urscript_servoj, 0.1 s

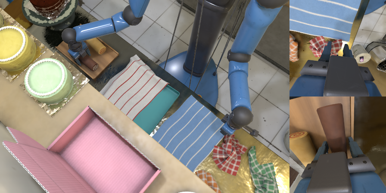R joints 39 15 80 0 -96 -121, 428 -500 860, 0 0 -100, 99 -15 0, 68. L joints 22 0 112 0 -112 -123, 403 347 929, 0 0 -100, -98 20 0, 40. Torso joints 766. Base. Camera 769 198 2078, -25 -22 -94, -53 85 -5
servoj([0.6857, 0.2653, 1.4014, 0.0008, -1.6702, -2.1082]) # right
rq_move(71) # right
servoj([0.3856, 0.0071, 1.9492, -0.0022, -1.9532, -2.1553]) # left
rq_move(147) # left
set_torso([0.766])
set_base([0.000, 0.000, 0.0000])

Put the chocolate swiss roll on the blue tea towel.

servoj([0.6856, 0.2660, 1.3934, 0.0010, -1.6631, -2.1081]) # right
set_base([0.000, 0.000, 0.0001])
